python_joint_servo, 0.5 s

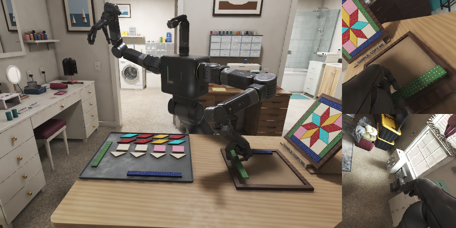R joints 133 69 -68 96 95 -115 29, 342 -393 475, 0 0 -100, 100 0 0, 96, tips 15 -12 123, 21 106 124, 4 106 125, -13 107 122, -28 104 102. L joints 87 80 -101 99 66 -106 152, 329 560 35, 5 4 -100, 67 -75 0, 9, tips 17 -29 107, 18 -63 108, 6 -44 64, -10 -42 57, -22 -41 52. Torso joints 292. Base. Camera 1059 851 514, -69 -63 -35, -67 74 1
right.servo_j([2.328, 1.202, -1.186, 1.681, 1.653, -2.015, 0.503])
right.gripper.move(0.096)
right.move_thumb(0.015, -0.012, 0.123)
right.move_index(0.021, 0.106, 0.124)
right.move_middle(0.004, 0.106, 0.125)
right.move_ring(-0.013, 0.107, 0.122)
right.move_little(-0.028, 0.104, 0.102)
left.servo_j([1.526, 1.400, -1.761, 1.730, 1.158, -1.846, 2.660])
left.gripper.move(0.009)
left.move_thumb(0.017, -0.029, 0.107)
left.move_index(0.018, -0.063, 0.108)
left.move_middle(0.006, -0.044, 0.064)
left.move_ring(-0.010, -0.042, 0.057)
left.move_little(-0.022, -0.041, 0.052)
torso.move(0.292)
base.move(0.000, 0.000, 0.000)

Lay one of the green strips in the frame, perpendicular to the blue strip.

left.servo_j([1.527, 1.396, -1.760, 1.731, 1.159, -1.849, 2.664])
left.gripper.move(0.000)
left.move_thumb(0.017, -0.033, 0.106)
left.move_index(0.018, -0.058, 0.106)
left.move_little(-0.021, -0.041, 0.052)
